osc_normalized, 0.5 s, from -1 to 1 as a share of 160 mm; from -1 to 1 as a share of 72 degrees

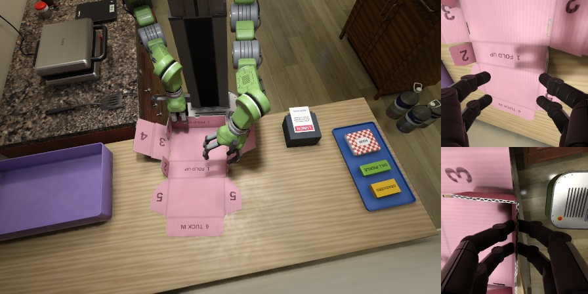R 448 -70 57, 11 0 -99, -99 0 -11, 0, tips 18 -4 145, 18 8 145, -18 6 146, -18 -5 145. L 648 79 133, 15 -41 -90, 9 91 -40, 65, tips 18 40 146, 18 -41 146, -18 -40 147, -18 41 146. Base. Camera 987 109 897, -43 -3 -90, 3 100 -4

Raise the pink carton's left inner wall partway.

[-0.013, 0.005, 0.027, 0.003, 0.001, -0.022, 0.99, 0.005, -0.188, 0.125, -0.006, 0.263, 0.213, -0.006, 0.270, 0.226, -0.006, -0.269, 0.219, 0.049, 0.042, -0.037, 0.074, -0.080, 0.032, 0.31, 0.000, -0.079, 0.000, 0.000, 0.077, 0.000, 0.000, 0.082, 0.001, 0.000, -0.073, 0.000, 0.000, 0.000, 0.000]
